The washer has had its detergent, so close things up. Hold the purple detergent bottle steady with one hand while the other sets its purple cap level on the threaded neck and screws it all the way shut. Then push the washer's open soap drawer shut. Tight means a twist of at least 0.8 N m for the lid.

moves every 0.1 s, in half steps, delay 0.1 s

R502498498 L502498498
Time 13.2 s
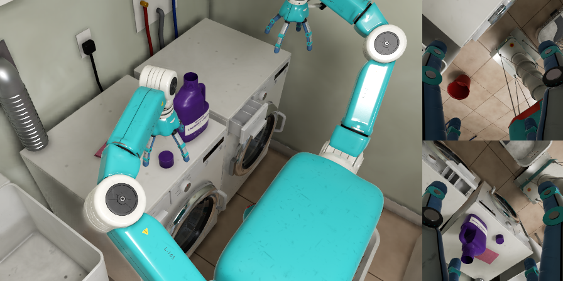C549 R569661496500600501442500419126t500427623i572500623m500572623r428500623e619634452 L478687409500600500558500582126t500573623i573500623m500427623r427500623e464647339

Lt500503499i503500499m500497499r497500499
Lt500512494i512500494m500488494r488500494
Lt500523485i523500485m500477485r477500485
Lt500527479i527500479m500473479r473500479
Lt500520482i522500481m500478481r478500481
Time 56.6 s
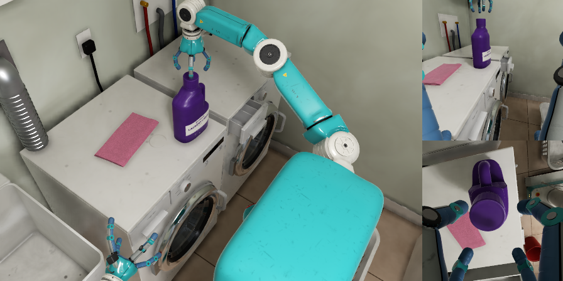C549 R494700508501600500497500400078t500455623i546500623m500546623r455500623e552658467 L460739369535497594565429474126t500589613i589500612m500411612r410500612e466739251

R577498510501522516500t500505500i495500500m500495500r505500500
R594500511500528520500t500505500i495500500m500495500r505500500
R604504511500532524500t500505500i495500500m500495500r505500500
R608510511501534527500t500505500i495500500m500495500r505500500
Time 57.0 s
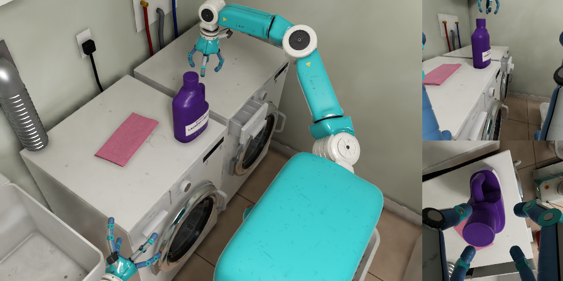C549 R505700510492600502485500401068t500460623i541500623m500541623r459500623e576650474 L460739369535497594565429474126t500589613i589500612m500411612r410500612e466739251

R608520511501536527500t500505500i495500500m500495500r505500500
R606534509499536528500t500506500i495500500m500495500r505500500e652546503
R598550510499538528500t500506500i494500500m500494500r505500500
R590564508501538529500t500506500i494500500m500494500r505500500
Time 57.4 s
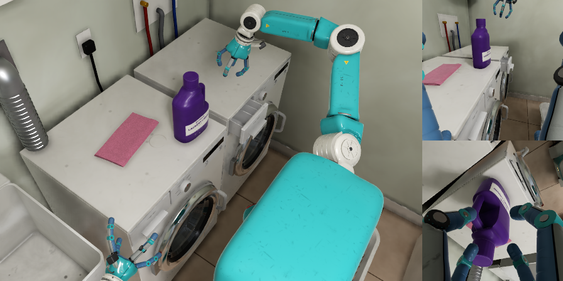C549 R529705514470595507458494409055t500467623i535500623m500535624r465500623e610654476 L460739369535497594565429474126t500589613i589500612m500411612r410500612e466739251

R578576506501536527500t500506500i494500500m500494500r505500500
R568582504501534527500t500506500i494500500m500494500r505500500
R564590506501534527500t500505500i494500500m500494500r505500500
R562590505502534525500t500505500i494500500m500494500r505500500e563538465
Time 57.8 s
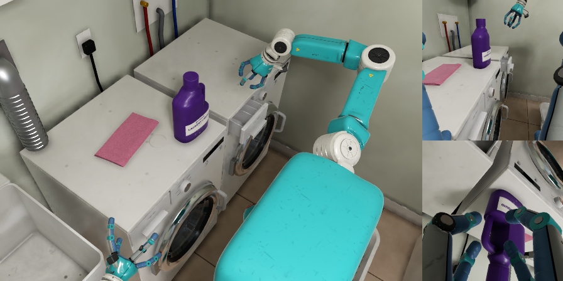C549 R546721516454587518438483423040t500475623i528500623m500528624r471500623e634667472 L460739369535497594565429474126t500589613i589500612m500411612r410500612e466739251

R562592503502536525500t500505500i494500500m500494500r505500500e551518465
R558588504502534525500t500505500i494500500m500494500r505500500e536508472
R552576505502528523500t500505500i494500500m500494500r505500500e520500481
R544562504503524519500t500505500i494500500m500494500r505500500e510500490
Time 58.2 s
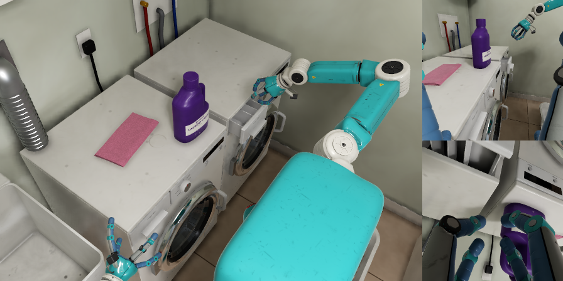C549 R558740517444577531425470441027t500481623i521500624m500522624r477500623e646673465 L460739369535497594566429474126t500589613i589500612m500411612r410500612e466739251

R536554503501522516500t500505500i494500500m500494500r506500500e511514494
R534552502501520516500t500505500i494500500m500494500r506500500
R528540501500516512500t500505500i494500500m500494500r506500500
R516520499t500505499i494500499m500493499r506500499
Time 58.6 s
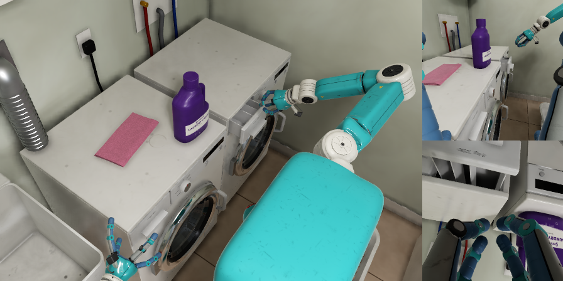C549 R566753518440569541422460453015t500487623i515500624m500515624r483500624e649676463 L460739369535497594566429474126t500589613i589500612m500411612r410500612e466739251

Rt500506499i493500499m500493499r506500499
Rt500505500i494500500m500494500r506500500
Rt500504500i495500500m500494500
Rt500504500i494500499m500495499r505500500
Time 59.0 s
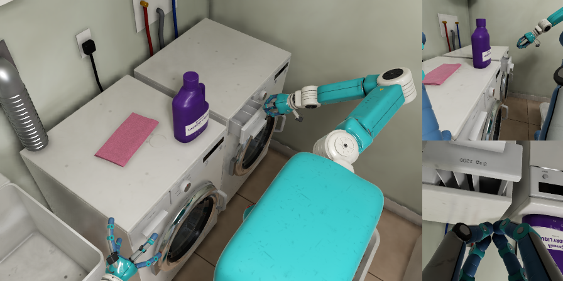C549 R568756518440568542421457456002t500493623i509500624m500508624r489500623e649678462 L460739369535497594565429474126t500589613i589500612m500411612r410500612e466739251

Rm500495499r506500500
Rt500504499r507500499
Rt500505497i491500496m500491496r507500496
R500496500t500507497i489500495m500490495r508500495
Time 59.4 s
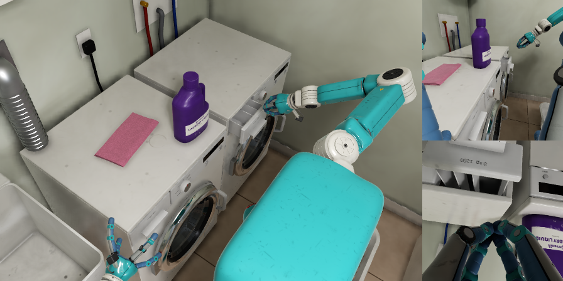C549 R568756518440568542421458456000t500494624i508500625m500507625r492500625e649677462 L460739369535497594565429474126t500589613i589500612m500411612r410500612e466739251

R500496502
hold
R500498500t500506497i490500495
Rt500505497i491500496m500492496r507500497
hold
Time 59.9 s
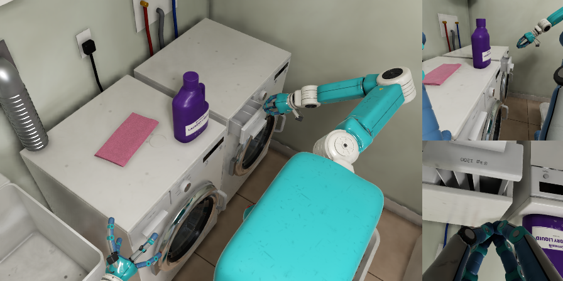C549 R568756518440568542421458456000t500495625i508500625m500506625r492500624e649677462 L460739369535497594565429474126t500589613i589500612m500411612r410500612e466739251

Ri491500495
Rt500505497m500492495r507500496
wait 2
Rt500505497r507500496
R502502498498498500500
R504508499496496501500
R504514499494496501500
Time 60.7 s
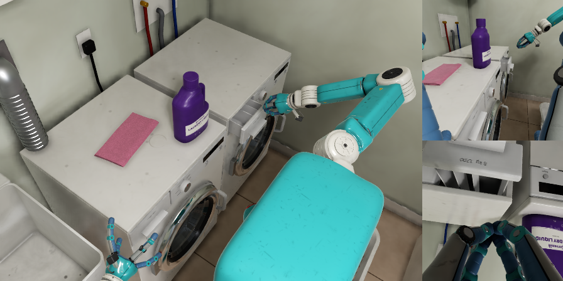C549 R568756518440568542421457456000t500494624i508500625m500506624r492500624e649677463 L460739369535497594566429474126t500589613i589500612m500411612r410500612e466739251

R504518501492496501500t500505497i492500496
R502522500491494503500
R502526500491494504500
R500530502493496507500
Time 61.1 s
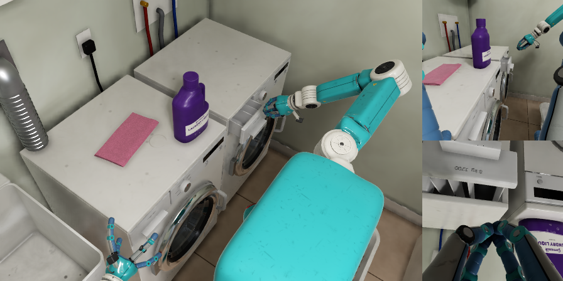C549 R568761518438570536423454455000t500494624i508500625m500506624r492500624e644674467 L460739369535497594566429474126t500589613i589500612m500411612r410500612e466739251

R499536506494498509500m500493496
R498538510496500511500t500504497e455510536
R500544510498504512500e462522532
R502550511500506512500i493500496e462532532
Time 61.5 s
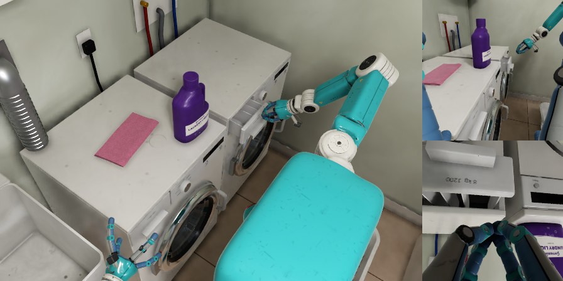C549 R568768519433567531427447456000t500494624i508500625m500506624r492500624e635673473 L460739369535497594565429474126t500589613i589500612m500411612r410500612e466739251

R506552511502508511500e462538530
R512552512504510509500e465542526
R516550511506512509500i493500496r506500497e472548521
R521548510509514508500e481546515
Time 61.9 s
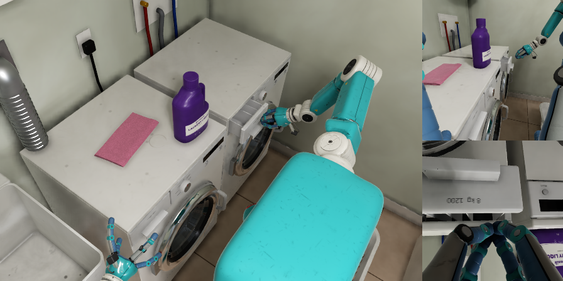C549 R569780522429561535429442460000t500494623i508500625m500506624r492500624e627681479 L460739369535498594565429474126t500589613i589500612m500411612r410500612e466739251

R523544506507514505500
R522536504508512503500
R518528503506510501500
R512518500504506501500
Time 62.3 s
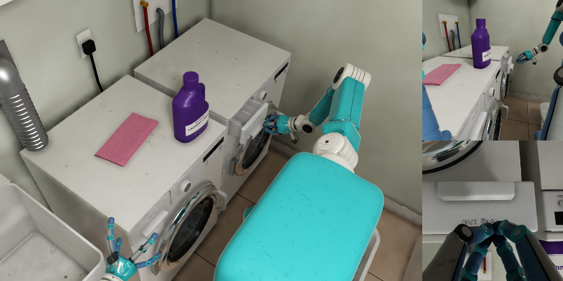C549 R573790524430556545429440464000t500494623i508500624m500506624r492500624e623690482 L460739369535497594566429474126t500589613i589500612m500411612r410500612e466739251

R508506499502504500500m500494496
hold
hold
R500498500i494500496
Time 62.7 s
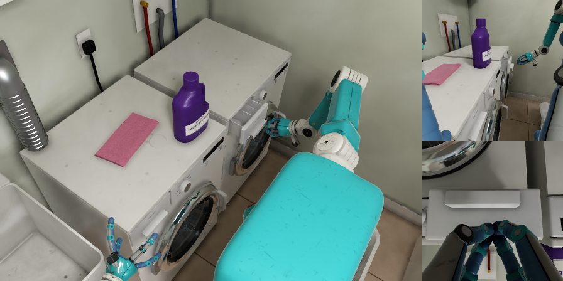C549 R575792524432554549428441465000t500494623i508500624m500506624r492500624e622693482 L460739369535497594565429474126t500589613i589500612m500411612r410500612e466739251

hold
R495502503
R481508513t500503498e496516501 Le500500498
R469512523e491522503
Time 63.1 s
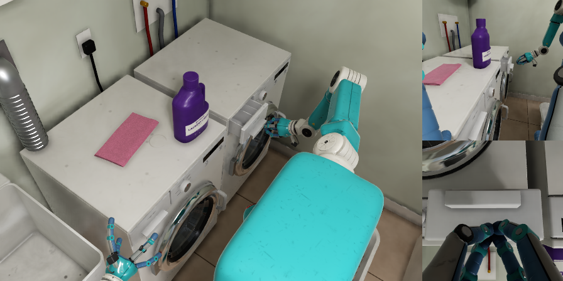C549 R574793525432555549428441465000t500494623i508500624m500506623r492500624e622693482 L460739369535497594565429474126t500589613i589500612m500411612r410500612e466739251

R460512529i494500497
R456508531
R456502531
R458498531
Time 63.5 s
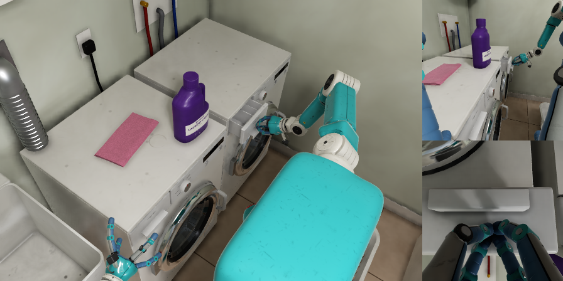C549 R565796531432555548428441465000t500494623i508500624m500506623r492500624e618698484 L460739369535497594565429474126t500589613i589500612m500411612r410500612e466739251

R458496529
R456496531r505500497
R458496531
R460498529t500503498
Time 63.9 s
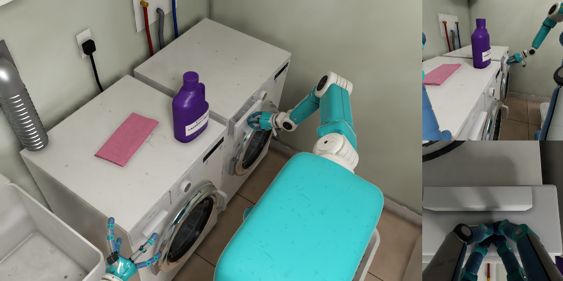C549 R556796537432555548428441465000t500494623i508500624m500506623r492500623e613701485 L460739369535497594566429474126t500589613i589500612m500411612r410500612e466739251

R463498526e464512506
R467498523e467508504
R474496518e481512503
R484498511m500495497e490508500
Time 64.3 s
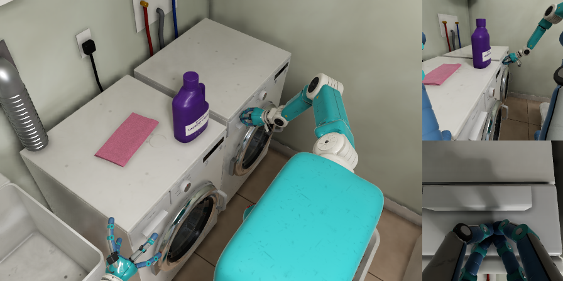C549 R548795542432555548428441465000t500494623i508500624m500506623r492500623e607703486 L460739369535497594566429474126t500589613i589500612m500411612r410500612e466739251

R486498510t500503498
R484496511r504500498
hold
R484496509
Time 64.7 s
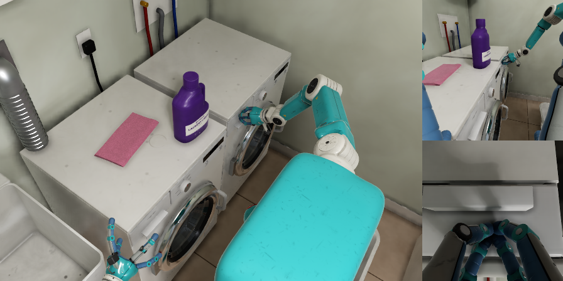C549 R548796543432555548427441465000t500493622i508500624m500505622r493500622e605704486 L460739369535497594566429474126t500589613i589500612m500411612r410500612e466739251

R484496509502500502500i495500497m500496498r503500499
Rt500497500i502500500m500504501r496500502
Rt500499500i500500501m500502501r498500502
R491492504t500487500i512500500m500515501r486500502
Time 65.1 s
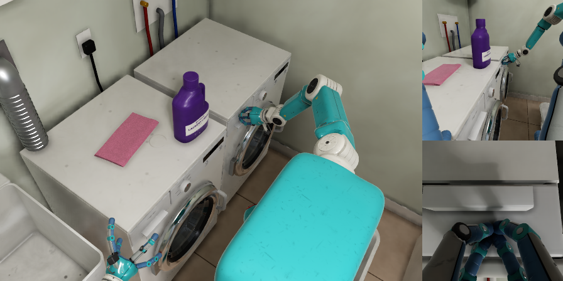C549 R548796543432555549427441465000t500492622i509500624m500506622r493500621e605704486 L460739369535497594566429474126t500589613i589500612m500411612r410500612e466739251

R505486493t500482500i517500500m500521502r478500502
R529474477t500485500i515500499m500521502
R559464456t500493500i509500500m500517502r483500502
R577460445t500499500i502500499m500506500r495500500
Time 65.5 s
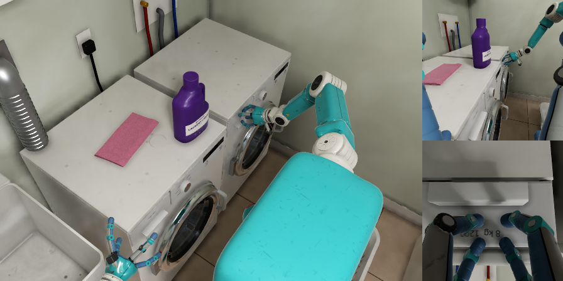C549 R551792540432554549428441465034t500476622i523500624m500523623r476500623e609701486 L460739369535497594565429474126t500589613i589500612m500411612r410500612e466739251

R580460441t500501500m500499500r502500500e564444481 Le500500502
R569464447i499500500r504500500e552452481
R552472461t500502500i499500500m500497500r504500500
R533482476m500498500
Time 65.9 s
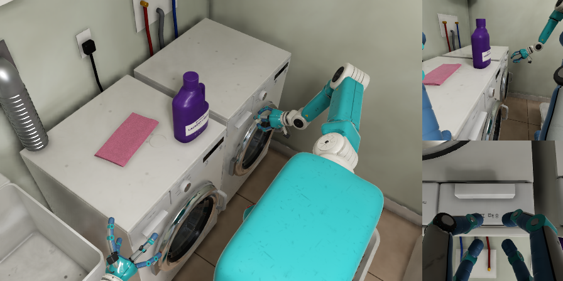C549 R567785529432554549427441465036t500476622i524500623m500525623r475500623e623690482 L460739369535497594565429474126t500589613i589500612m500411612r410500612e466739251

R516492491t500501501i499500500m500498500r502500500
Ri499500500
Ri499500500
Ri499500500m500499500
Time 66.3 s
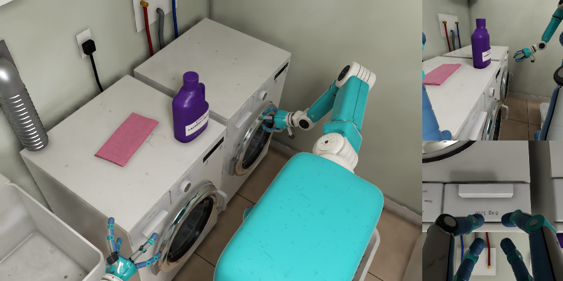C549 R570784527432554549428441465032t500477623i523500623m500523623r477500623e626687481 L460739369535497594565429474126t500589613i589500612m500411612r410500612e466739251

Rt500501500i499500500m500499500r501500500
R500498498m500499500
hold
hold
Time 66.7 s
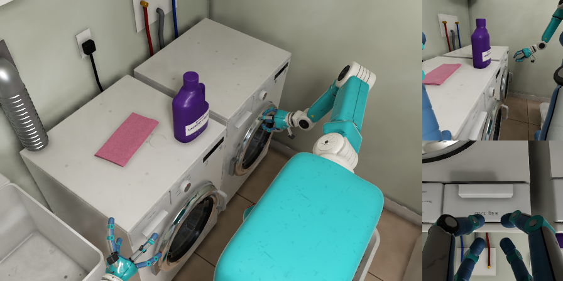C549 R570784527432554549428441465031t500478623i522500623m500522623r478500623e626687481 L460739369535497594565429474126t500589613i589500612m500411612r410500612e466739251

hold
hold
hold
hold
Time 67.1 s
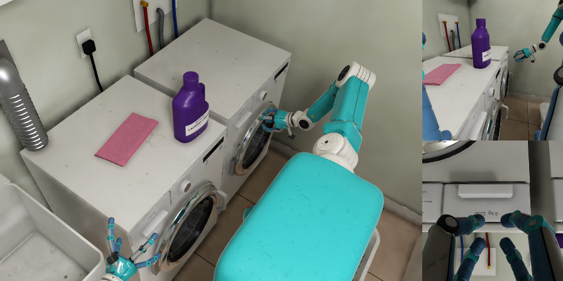C549 R570784527432554549428441465030t500478623i522500623m500522623r478500623e626687481 L460739369535497594565429474126t500589613i589500612m500411612r410500612e466739251

done
